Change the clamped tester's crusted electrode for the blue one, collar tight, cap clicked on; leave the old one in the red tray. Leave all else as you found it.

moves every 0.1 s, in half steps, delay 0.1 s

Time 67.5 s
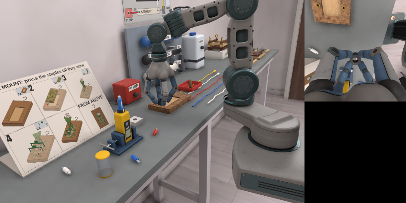C522 R503581464499600500527500404028t500477656i524500657m500524657r477500657e573500455

R440432446500462497500
R433440442500460500500
R429448437500460500500
R426456435500460500500
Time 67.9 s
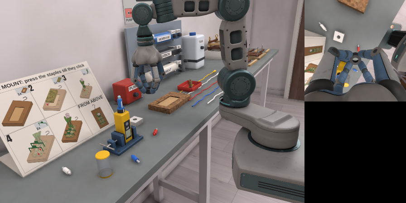C522 R491566453500600500553500415028t500477656i524500657m500524657r477500657e563501452

R424462432500460500500e416516477
R425466433500460500500e415522475
R433480439500462500500e422524474
R443496447500464500500e436522472
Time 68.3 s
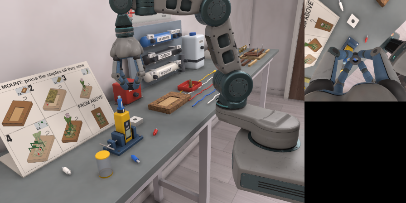C522 R475556439500600500575500434028t500477656i524500657m500524657r477500657e546504447

R465512467500476500500
R484520485
hold
R500504500
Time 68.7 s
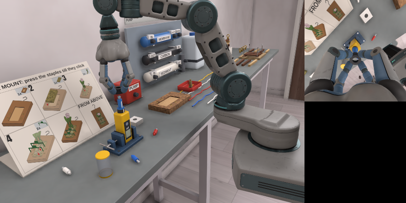C522 R467558431501600500586500448028t500477656i524500657m500524657r477500657e537507443

hold
hold
hold
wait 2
R500508500
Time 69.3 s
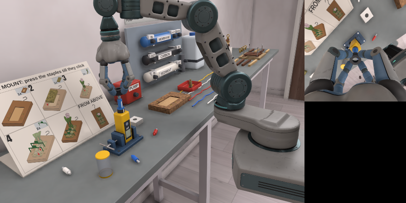C522 R467558431500600500585500448028t500477656i524500657m500524657r477500657e537507443

R500518500
R500528500
R500532500t500509496m500482491
R500534500
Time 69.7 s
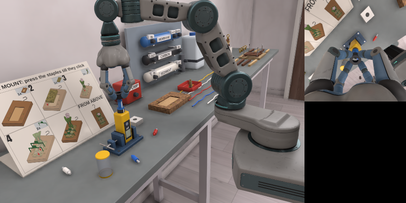C522 R467563431500600500585500448028t500477656i524500657m500524657r477500657e537507443

R500530500
R501518501
hold
hold
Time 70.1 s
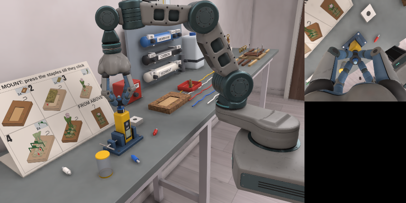C522 R467568431501600500585500448028t500477656i524500657m500524657r477500657e538508444

hold
R499508499
R499516499
R497518500
R499516501
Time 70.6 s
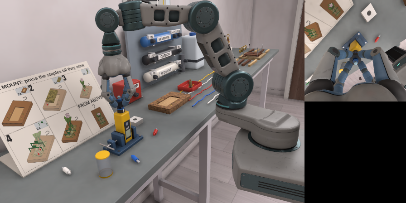C522 R467569431500600500585500448028t500477656i524500657m500524657r477500657e538508444

R500516500
R500514500499502501500
R500510500500514500500
R500512500500528500500
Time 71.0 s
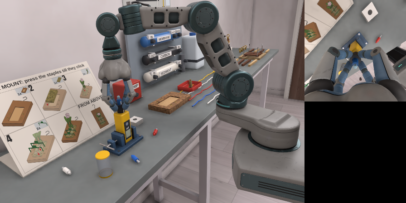C522 R467572431500600500585500448028t500476656i524500656m500523656r477500657e538508444

R500510500500550500500m501484492
R500510500500572500500
R499510499500592500500
R499502499500604500500
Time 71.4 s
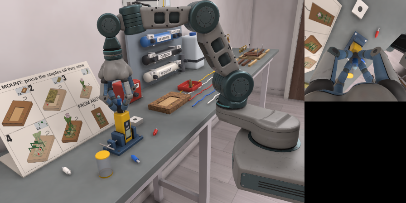C522 R467573431500600500562500422028t500477656i524500656m500524656r477500657e538508444

R499502499500608500500
R497502500500610500500
R499502499500610500500
R499502499500610500500
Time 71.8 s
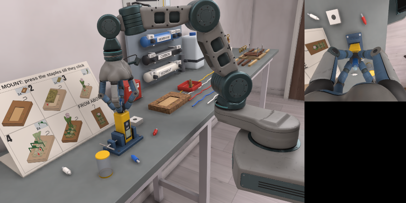C522 R467573431500600500489500401028t500477656i524500657m500524656r477500657e538507443

R497502497500608500500
R496502498500608500500
R496502498500608500500
R496500498500610500500
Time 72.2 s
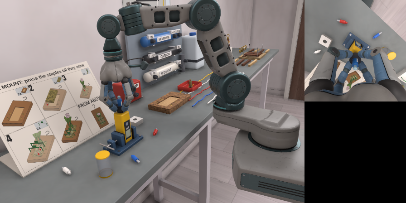C522 R467574431500600500421500438028t500477656i524500657m500523656r477500657e538506442

R497500500500610500500
R497500497499608501500
R496500498499608501500
R496500498500608500500
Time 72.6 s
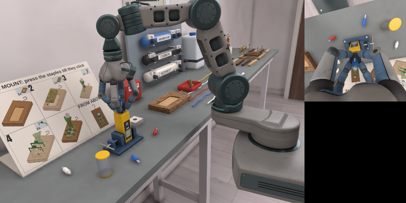C522 R467574431500600500401500514028t500476656i524500656m500523656r477500657e539505440

R496500498500610500500
R497500500501610501500
R497500500501608501500
R496498498500608500500e502498496
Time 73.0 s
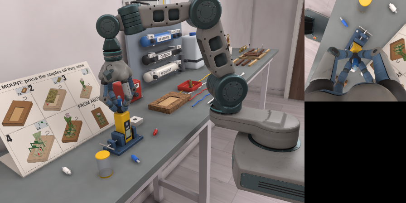C522 R467574431501600500433500574028t500477656i523500656m500523656r477500657e539504438

R497498500499610501500
R497498500500610503500m501484493r518500491
R497498497501610501500
R497498500500608500500
